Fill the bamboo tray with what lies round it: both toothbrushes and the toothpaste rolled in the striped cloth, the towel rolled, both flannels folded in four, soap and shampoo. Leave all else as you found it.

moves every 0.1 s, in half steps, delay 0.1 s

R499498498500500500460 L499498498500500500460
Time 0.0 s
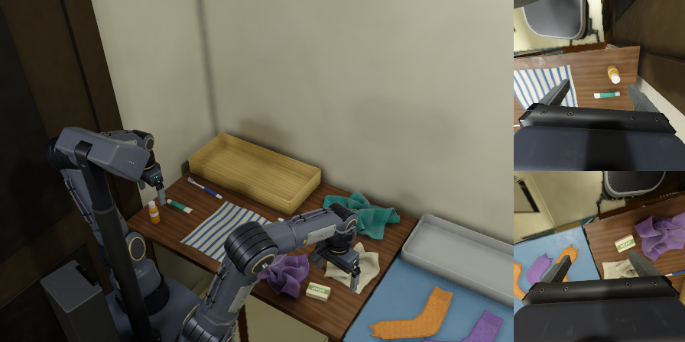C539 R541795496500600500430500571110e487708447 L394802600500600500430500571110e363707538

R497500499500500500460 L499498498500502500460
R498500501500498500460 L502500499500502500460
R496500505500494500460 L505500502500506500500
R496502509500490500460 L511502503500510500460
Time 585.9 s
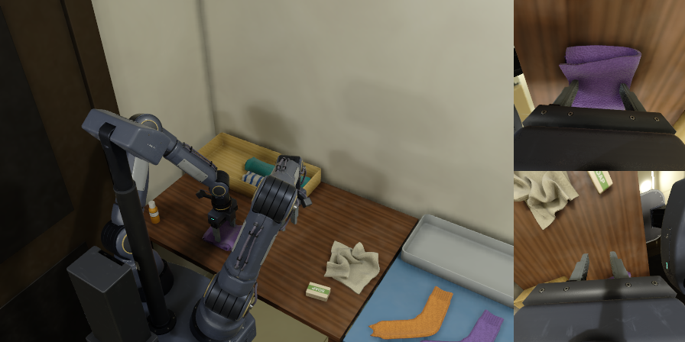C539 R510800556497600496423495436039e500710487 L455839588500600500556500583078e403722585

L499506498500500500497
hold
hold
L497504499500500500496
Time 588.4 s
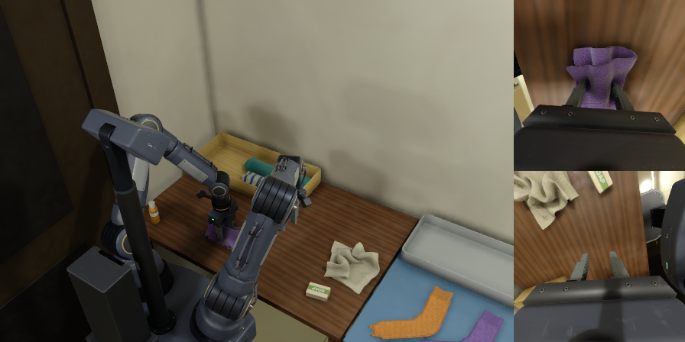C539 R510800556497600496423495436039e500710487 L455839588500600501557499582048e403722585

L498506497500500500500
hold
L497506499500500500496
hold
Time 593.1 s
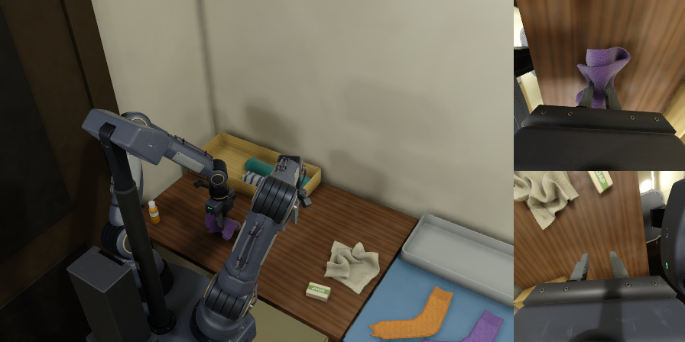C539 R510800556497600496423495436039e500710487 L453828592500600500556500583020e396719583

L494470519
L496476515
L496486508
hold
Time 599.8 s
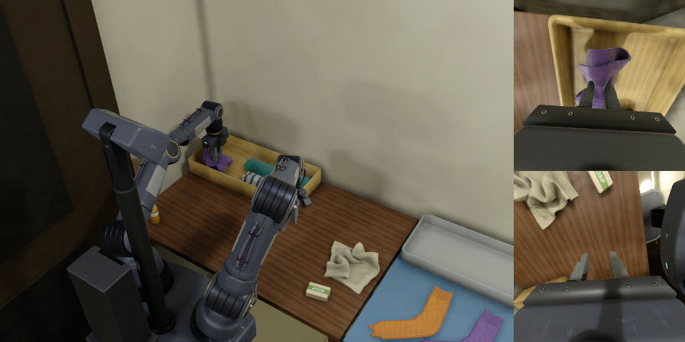C539 R510800556497600496423495436039e500710487 L443827683501600501557498582020e407765613

L500508493498500501500
L499508496
L501510494
L501510494
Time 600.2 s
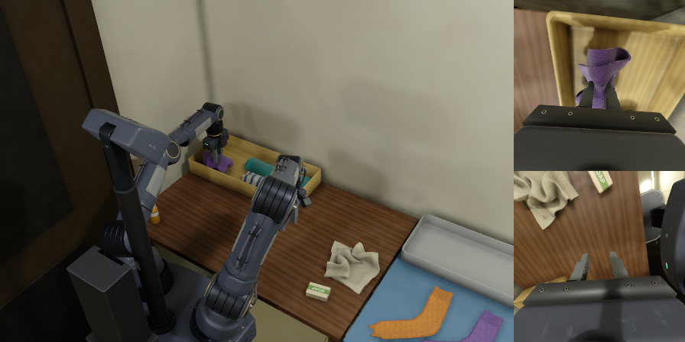C539 R510800556497600496423495436039e500710487 L444829683500600501557499582020e407765613

L501510494498500501500
L501510494
L503510493
L501508494
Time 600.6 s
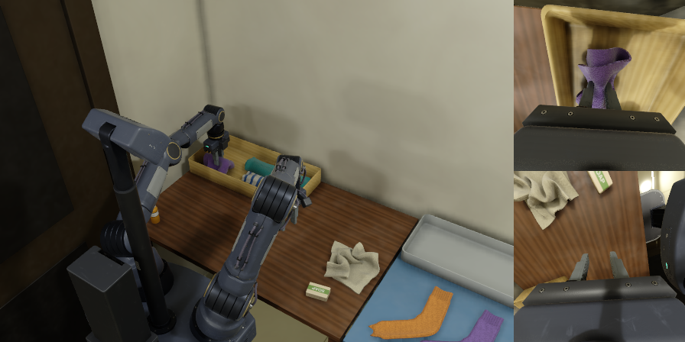C539 R510800556497600496423495436039e500710487 L444832682500600500557500582020e408767613

L501510494
L501510494
L503510493
L502510496
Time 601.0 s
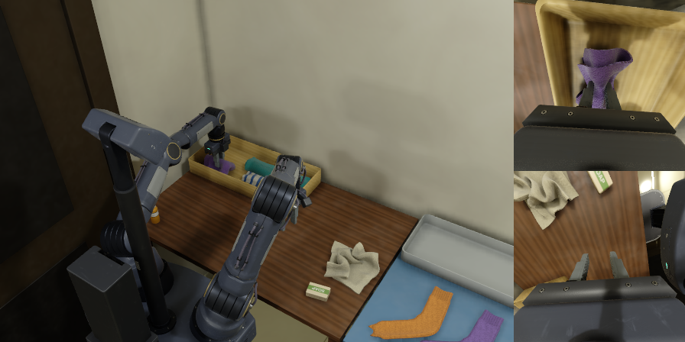C539 R510800556497600496423495436039e500710487 L445834682500600500557500582020e408767613

L501510497
L501512497
L499498498
L499496498
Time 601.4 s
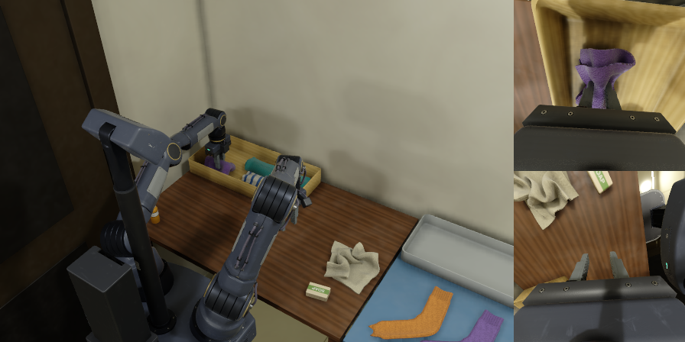C539 R510800556497600496423495436039e500710487 L445835682500600500557500582020e408767613

hold
hold
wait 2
L501500497500500500510
L501500497502500499508
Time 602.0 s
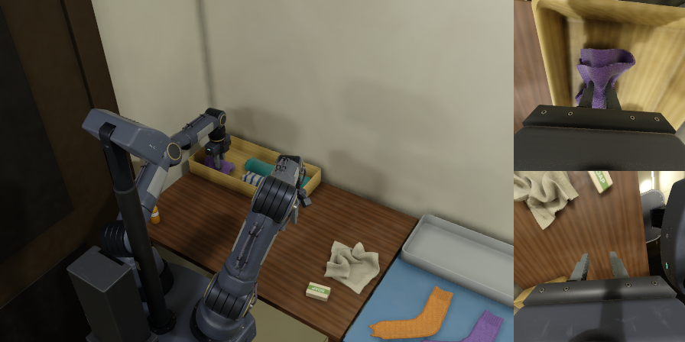C539 R510800556497600496423495436039e500710487 L445835682500600500557500582020e408767613

hold
L498498497500500500500
L498500497500500500505
hold
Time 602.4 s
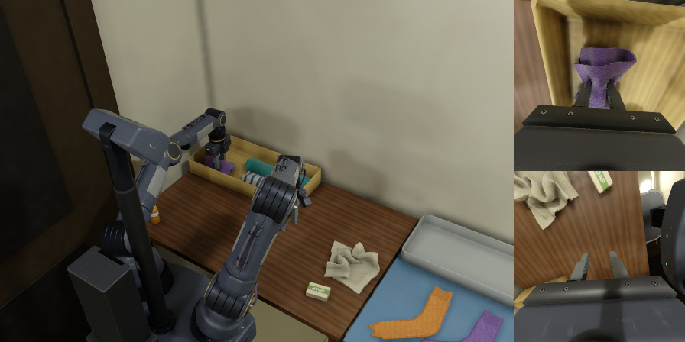C539 R510800556497600496423495436039e500710487 L445835682500600500557500582028e407766613

L499500498500500500500
L499500498
hold
hold
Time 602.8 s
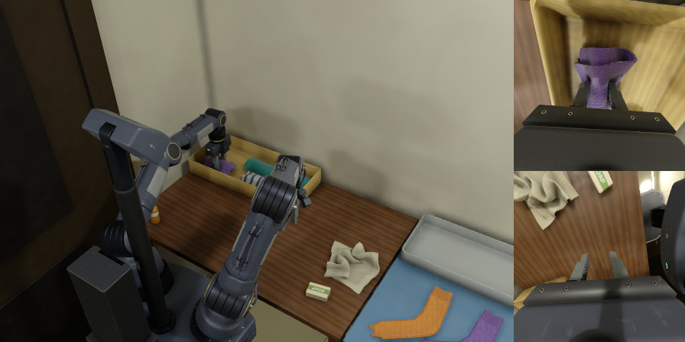C539 R510800556497600496423495436039e500710487 L445835682500600500557500582035e408767613

L498500497
hold
L499502498
hold
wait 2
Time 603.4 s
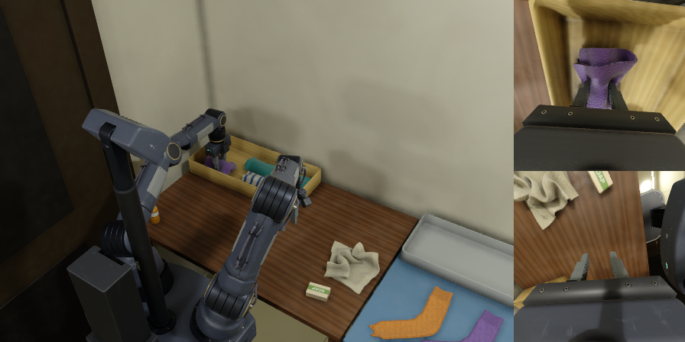C539 R510800556497600496423495436039e500710487 L445836682500600500557500582035e408767613

hold
hold
L498502497
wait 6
L501502497
hold
hold
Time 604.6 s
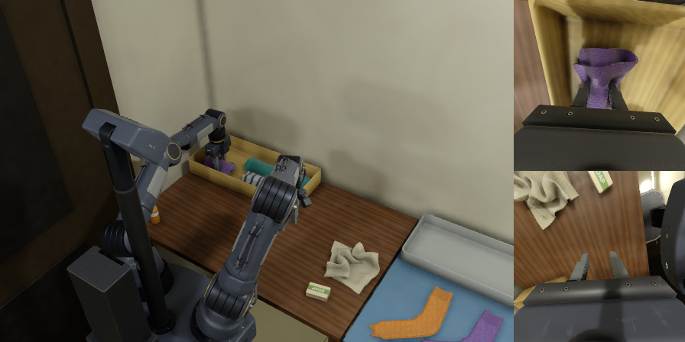C539 R510800556497600496423495436039e500710487 L445836682500600500557500582035e407767613

hold
L498500497
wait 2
L499502498
hold
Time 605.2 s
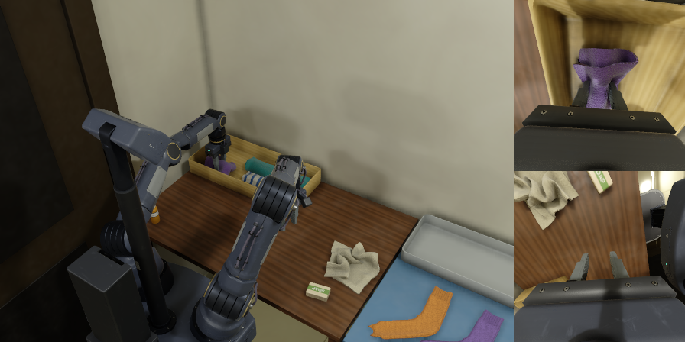C539 R510800556497600496423495436039e500710487 L445836682500600500557500582036e407767613

hold
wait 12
L499502498
hold
hold
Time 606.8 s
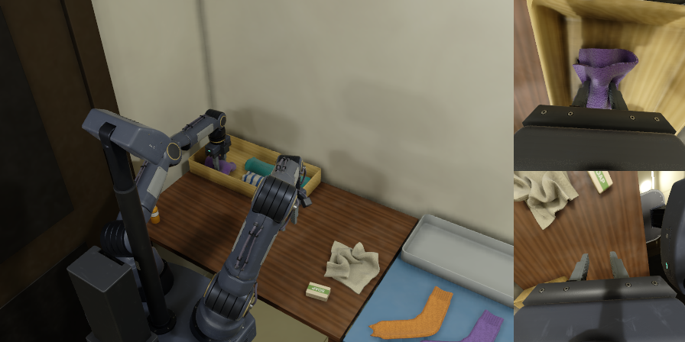C539 R510800556497600496423495436039e500710487 L445836682500600500557500582036e407767613

hold
hold
L499502496
hold
L498500497500500500507
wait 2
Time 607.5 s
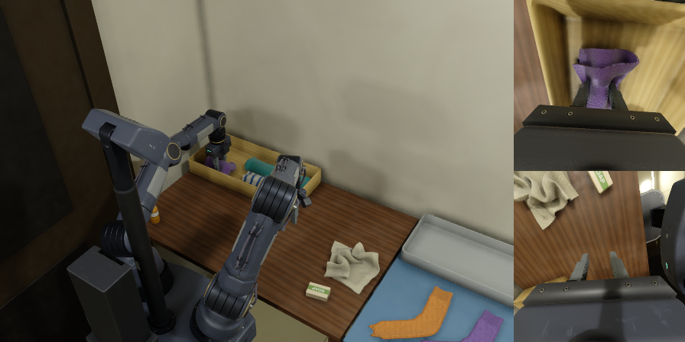C539 R510800556497600496423495436039e500710487 L445836682500600500557500582036e407767613

hold
L501498497
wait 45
L499498498500500500506
hold
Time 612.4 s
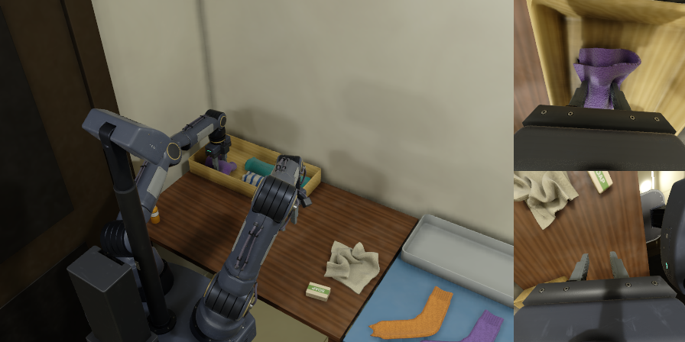C539 R510800556497600496423495436039e500710487 L445836682500600500557500582043e407767613

hold
hold
L498498497500500500507
hold
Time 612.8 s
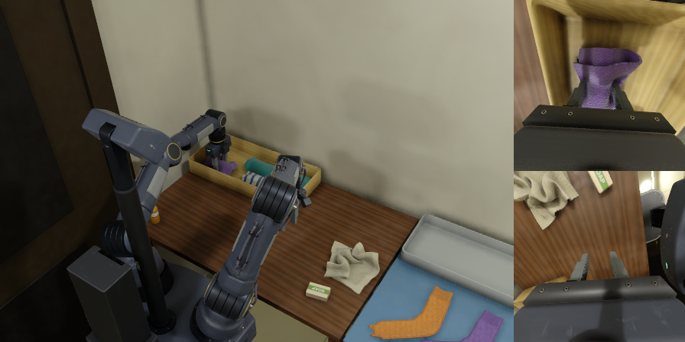C539 R510800556497600496423495436039e500710487 L445836682500600500557500582049e408767613

L498500497500500500508
hold
L499502498500500500506
hold
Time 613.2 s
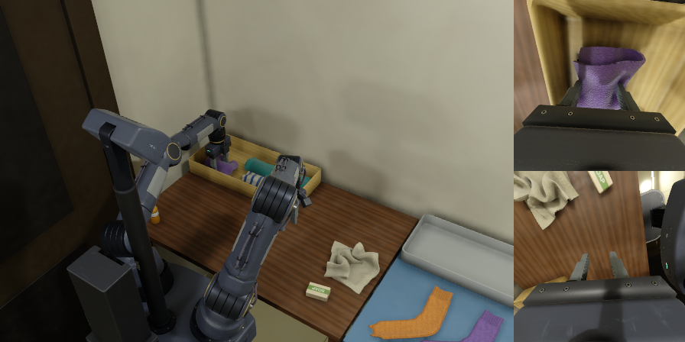C539 R510800556497600496423495436039e500710487 L445836682500600500557500582064e407767613

L501500497500500500507
L499500496
hold
L499500498
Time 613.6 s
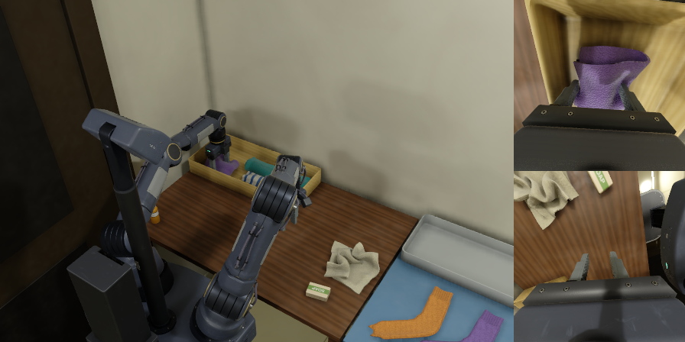C539 R510800556497600496423495436039e500710487 L445837682500600500557500582077e408768613

L499500498
hold
hold
hold
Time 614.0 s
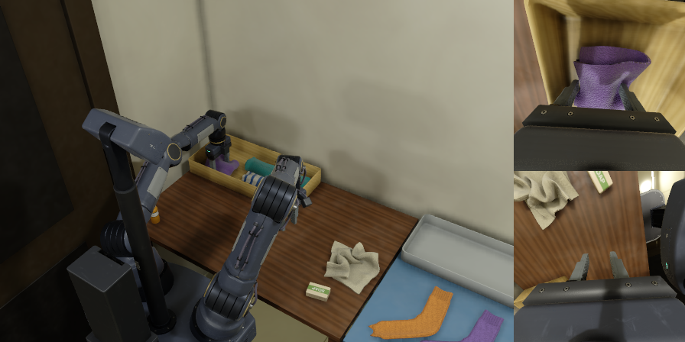C539 R510800556497600496423495436039e500710487 L445837682500600500557500582076e408768613

L499494498
L499490498502500499500
L501482497
L498474497502500499500
L499470498502500499500
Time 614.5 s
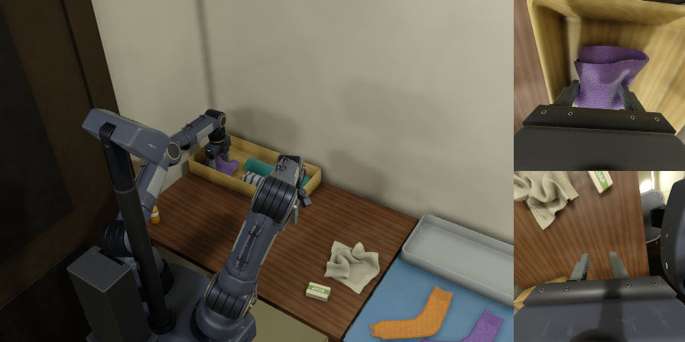C539 R510800556497600496423495436039e500710487 L445836682500600500557499582077e407766613

L499470498502500499464
L498472497503500498500
L497470495505500497500
L495468496505500497500
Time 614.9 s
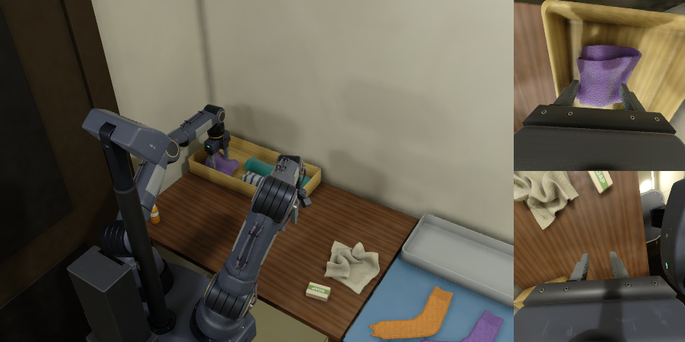C539 R510800556497600496423495436039e500710487 L445830682501600502557498582073e406763612

L495470496505500497500
L495476496
L497482495503500498500
L498490497
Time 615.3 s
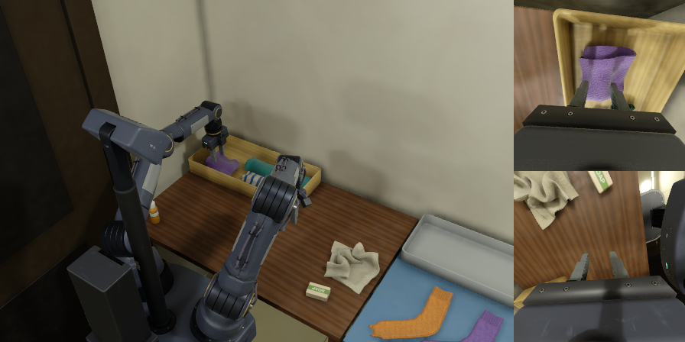C539 R510800556497600496423495436039e500710487 L444824681503600505557494582041e403756611

hold
L499498498
hold
L501498497500500500474
L499504498
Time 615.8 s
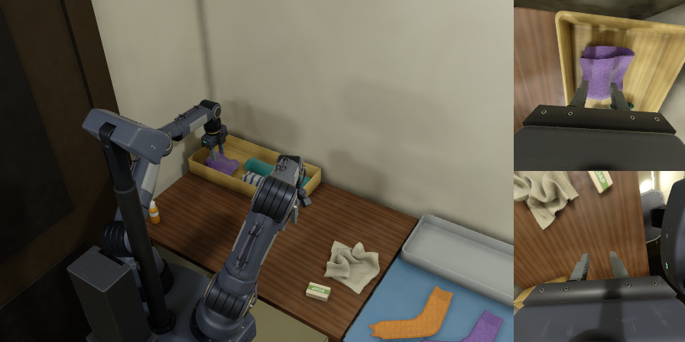C539 R510800556497600496423495436039e500710487 L444823681504600506557493582041e402755611

L499510498498500501500
L498518501495500503500
L498522501495500503500
L497524502495500503500
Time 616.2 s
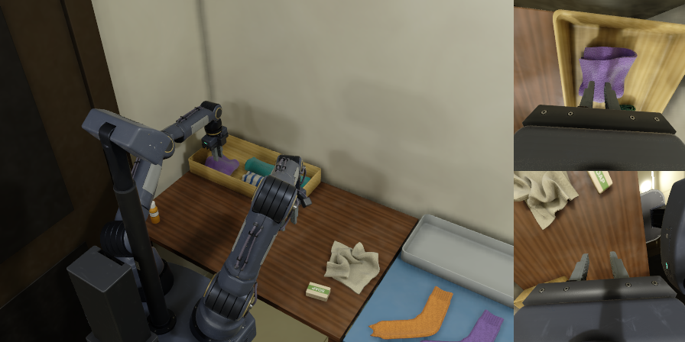C539 R510800556497600496423495436039e500710487 L444826682503600504557495582014e403758611

L496524501
L498522501497500502500
L497516499
L499516498
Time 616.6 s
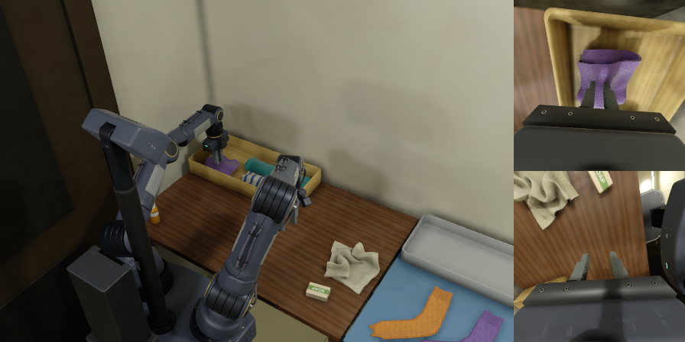C539 R510800556497600496423495436039e500710487 L444831682501600501557499582015e406763613

L499516498
L499516498
L499514498498500501500
L499512498
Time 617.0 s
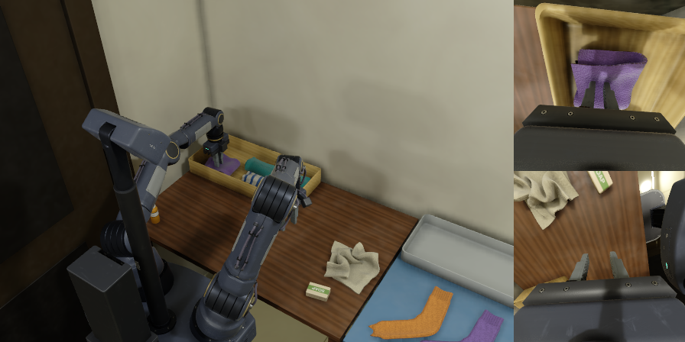C539 R510800556497600496423495436039e500710487 L443835683501600501557499582014e406766613

L499512498
L499508498
L499506498
hold
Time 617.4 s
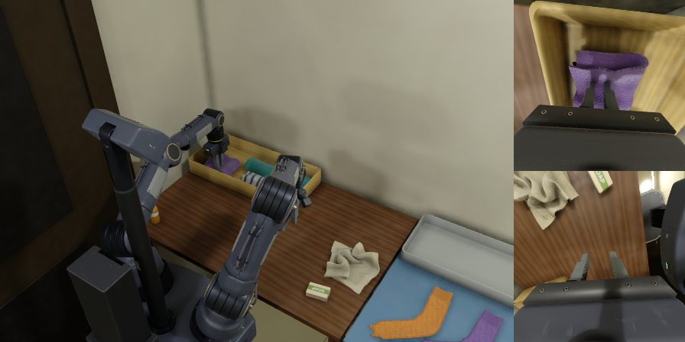C539 R510800556497600496423495436039e500710487 L444836683501600500557500582014e407768614

L498504497
L498504497
hold
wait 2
L498500497501500502506
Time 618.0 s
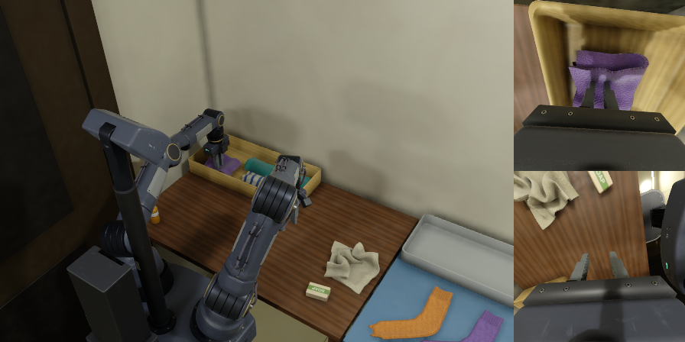C539 R510800556497600496423495436039e500710487 L444836683501600500557500582014e407768614

L498494497
L498484497
L498476497
L499468496502500499500
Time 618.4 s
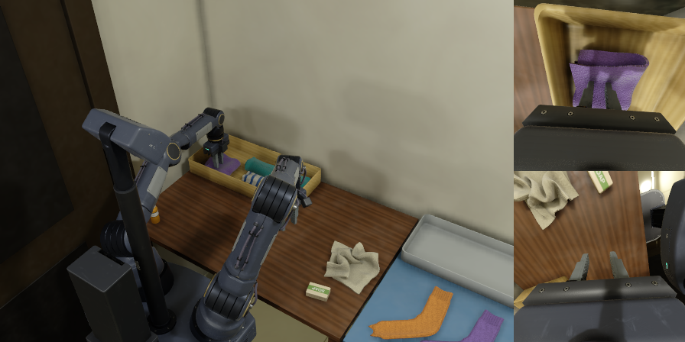C539 R510800556497600496423495436039e500710487 L443834683500600500557500582020e407767613

L499464496503500498518
L498458494505500497500
L498454490505500497500
L500448486507500495500
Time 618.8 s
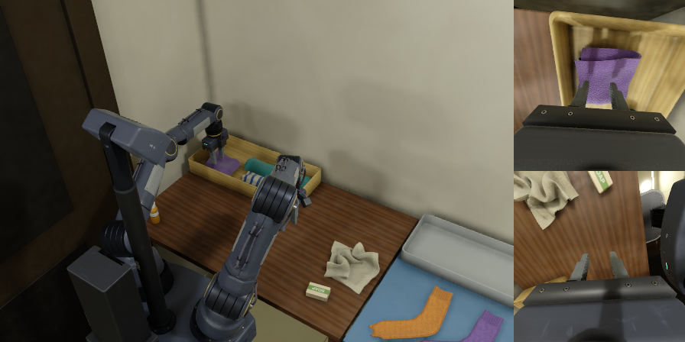C539 R510800556497600496423495436039e500710487 L443827682502600503557497582038e405761612

L500448486508500494500
L500456486508500494500
L499468488
L500484493503500498500
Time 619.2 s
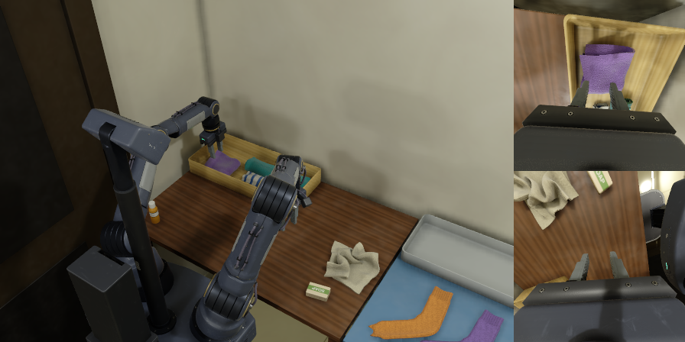C539 R510800556497600496423495436039e500710487 L443818680505600508557491582038e400750609

hold
hold
L499498498
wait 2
R502500496 L499492491
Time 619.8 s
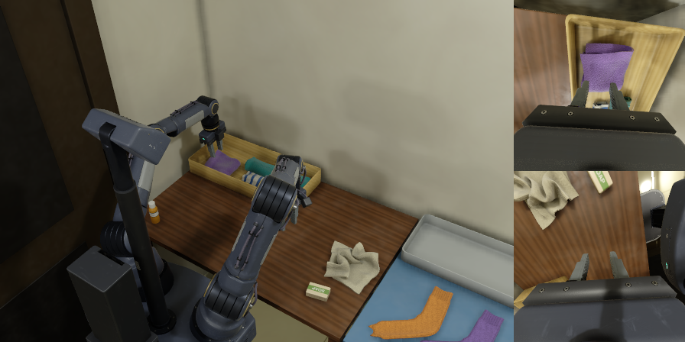C539 R510800556497600496423495436039e500710487 L443816679506599509557490582038e399748608

R505500494 L499486484
R510502490 L499474471499500498500
R515504490 L501470460
R520506486500498500500 L501464453499500498500
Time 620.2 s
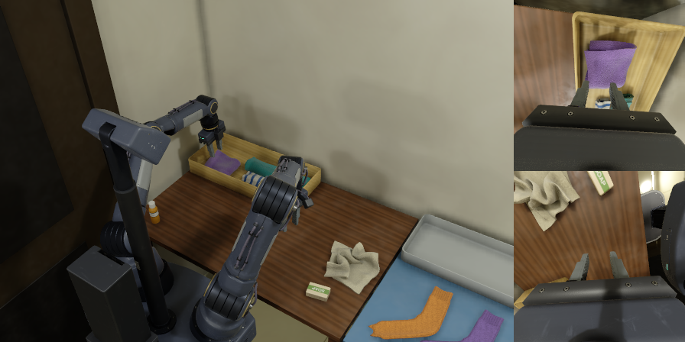C539 R511801555497600496423495436039e500710487 L443813675506599508556490582038e397744606

R525506483 L502464447498498497500
R528508481 L501466446
R531510481502498499500 L501474446498500497497
R536512478 L501480448495500496500
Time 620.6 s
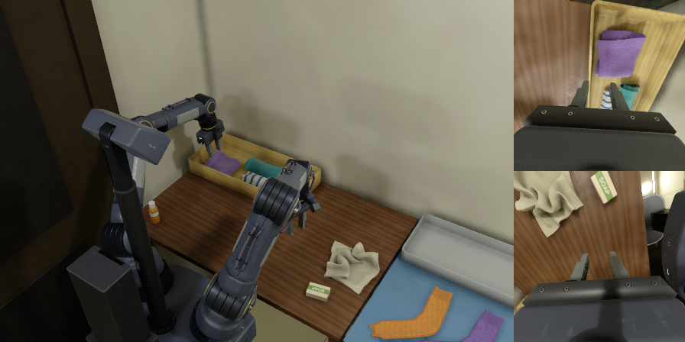C539 R517803552497600496424495435039e501710486 L444806665508599508556489582038e392735600

R539512475 L501484448494500495500
R541512474500498500500 L502488447493500493500
R543514475 L503490442492500491500
R543514475500498500500 L503490442490500490500
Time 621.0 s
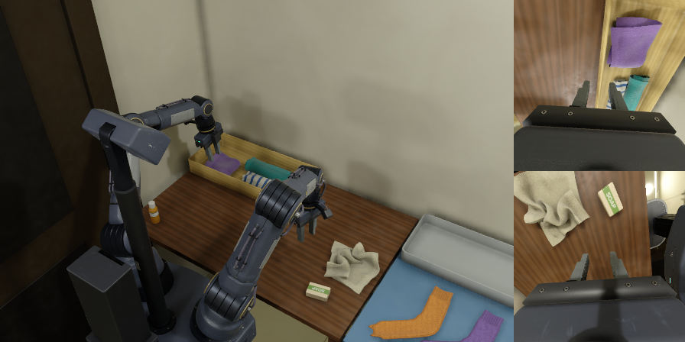C539 R525805547497600496425495434039e503710484 L444804654512599503555490583035e387728595

R542516473500498500500 L504488439490500490500
R544516472502498499500 L504490439489502488500
R547516473502498499500 L506490438486502487500
R545516474 L504492439485500486500
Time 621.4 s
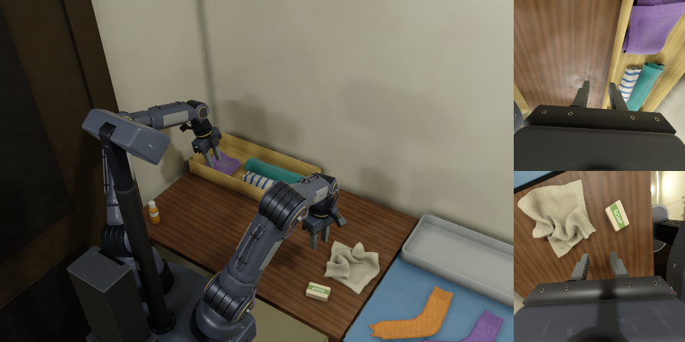C539 R535809542497600497426496433039e505711483 L446802642520598496555492583035e382724590

R545516474500498500500 L506492438484500484500
R545518474502496499500 L503492437486502483500
R542518476 L504492439486502483500
R539518475 L505492441484500484500
